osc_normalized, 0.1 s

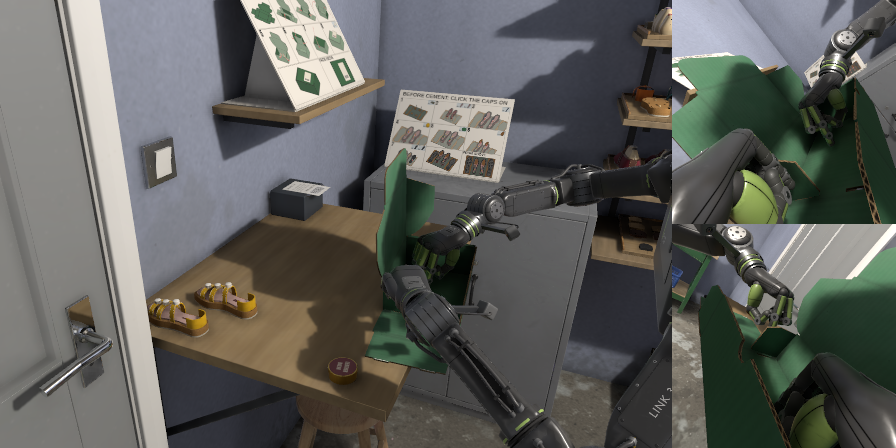R 510 -20 933, 20 38 -91, 44 79 43, 0, tips 21 44 80, 17 50 125, 6 44 74, -10 41 66, -22 39 60. L 512 115 963, 34 -50 -80, -45 66 -60, 0, tips 21 -44 80, 17 -47 124, 6 -43 75, -10 -40 66, -22 -38 60. Base. Camera 238 961 1515, 41 -81 -41, -89 -46 1

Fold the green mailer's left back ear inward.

[0.000, 0.000, 0.000, 0.000, 0.000, 0.000, 1.00, 0.000, 0.000, 0.000, 0.000, -0.008, 0.000, 0.000, 0.000, 0.000, 0.000, 0.000, 0.000, 0.000, 0.000, 0.000, 0.003, -0.043, 0.004, 0.013, 0.002, 0.112, 1.00, 0.000, 0.000, 0.000, 0.002, 0.009, -0.004, 0.000, 0.000, 0.000, 0.000, 0.000, 0.000, 0.000, 0.000, 0.000, 0.000, 0.000, 0.000]
